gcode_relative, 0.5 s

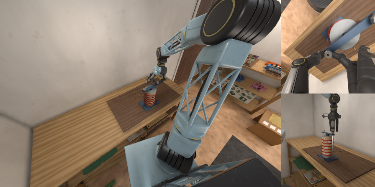R 620 -177 295, 0 0 -100, 42 91 1, 19, tips 0 -23 175, 30 104 173, 0 20 177, -30 100 175. Head -17 48. Camera 16 180 884, 64 -20 -74, -29 -96 0

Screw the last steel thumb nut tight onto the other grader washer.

G91 G1 X-0.5 Y-0.8 Z0.0 A0.0 B0.1 C-19.0 S4.2
